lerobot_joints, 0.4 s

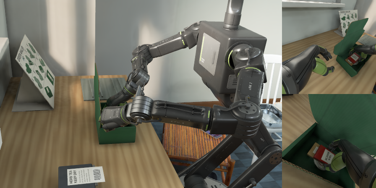R joints 61 20 -83 100 27 -84 81, 491 -14 46, -1 0 -100, 100 -2 -1, 51, tips 14 13 125, 24 80 125, 7 80 126, -10 43 56, -22 42 51. L joints 64 59 -66 86 115 -51 2, 530 218 174, -23 -60 -77, -93 36 0, 28, tips 15 -25 125, 24 -68 125, 6 -69 126, -10 -40 66, -21 -39 60. Torso joints 394. Base. Camera 699 1161 739, -24 -87 -42, -97 23 7
{"right_j1.pos": 61.2, "right_j2.pos": 20.3, "right_j3.pos": -83.4, "right_j4.pos": 100.3, "right_j5.pos": 26.7, "right_j6.pos": -84.5, "right_j7.pos": 80.7, "right_grip.pos": 54, "right_thumb_x.pos": 14.4, "right_thumb_y.pos": 13.3, "right_thumb_z.pos": 124.5, "right_index_x.pos": 24.4, "right_index_y.pos": 79.8, "right_index_z.pos": 125.5, "right_middle_x.pos": 6.6, "right_middle_y.pos": 79.7, "right_middle_z.pos": 125.5, "right_ring_x.pos": -10.1, "right_ring_y.pos": 42.7, "right_ring_z.pos": 55.7, "right_little_x.pos": -21.9, "right_little_y.pos": 41.8, "right_little_z.pos": 50.9, "left_j1.pos": 63.6, "left_j2.pos": 59.1, "left_j3.pos": -65.9, "left_j4.pos": 85.8, "left_j5.pos": 114.9, "left_j6.pos": -51.3, "left_j7.pos": 2.4, "left_grip.pos": 29, "left_thumb_x.pos": 15.0, "left_thumb_y.pos": -25.3, "left_thumb_z.pos": 124.8, "left_index_x.pos": 23.7, "left_index_y.pos": -68.2, "left_index_z.pos": 125.2, "left_middle_x.pos": 6.3, "left_middle_y.pos": -68.6, "left_middle_z.pos": 125.7, "left_ring_x.pos": -9.9, "left_ring_y.pos": -40.3, "left_ring_z.pos": 66.1, "left_little_x.pos": -21.1, "left_little_y.pos": -38.9, "left_little_z.pos": 59.8, "t1.pos": 394.0, "forward.pos": 0.0, "left.pos": 0.0, "turn_left.pos": 0.0}

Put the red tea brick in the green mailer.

{"right_j1.pos": 61.5, "right_j2.pos": 20.4, "right_j3.pos": -83.0, "right_j4.pos": 100.8, "right_j5.pos": 27.1, "right_j6.pos": -85.0, "right_j7.pos": 80.5, "right_grip.pos": 80, "right_thumb_x.pos": 15.3, "right_thumb_y.pos": -0.4, "right_thumb_z.pos": 124.5, "right_index_x.pos": 24.5, "right_index_y.pos": 94.0, "right_index_z.pos": 125.5, "right_middle_x.pos": 6.6, "right_middle_y.pos": 93.9, "right_middle_z.pos": 125.6, "right_ring_x.pos": -10.1, "right_ring_y.pos": 39.7, "right_ring_z.pos": 58.7, "right_little_x.pos": -20.9, "right_little_y.pos": 38.8, "right_little_z.pos": 53.9, "left_j1.pos": 63.6, "left_j2.pos": 59.1, "left_j3.pos": -65.9, "left_j4.pos": 85.8, "left_j5.pos": 114.9, "left_j6.pos": -51.3, "left_j7.pos": 2.4, "left_grip.pos": 30, "left_thumb_x.pos": 15.1, "left_thumb_y.pos": -25.2, "left_thumb_z.pos": 124.8, "left_index_x.pos": 23.7, "left_index_y.pos": -68.8, "left_index_z.pos": 125.9, "left_middle_x.pos": 6.3, "left_middle_y.pos": -68.7, "left_middle_z.pos": 125.7, "left_ring_x.pos": -10.0, "left_ring_y.pos": -40.3, "left_ring_z.pos": 65.6, "left_little_x.pos": -20.9, "left_little_y.pos": -38.8, "left_little_z.pos": 59.9, "t1.pos": 394.0, "forward.pos": 0.0, "left.pos": 0.0, "turn_left.pos": 0.0}
